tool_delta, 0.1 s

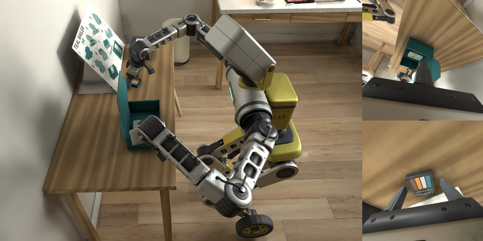R -246 968 1171, -29 95 9, -32 0 -95, 84. L -124 799 661, -19 82 53, -94 0 -34, 0. Base. Camera 985, 0 73 68, 100 0 0

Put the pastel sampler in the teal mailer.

R500500500499500500464 L500500500500500500501 B500500500
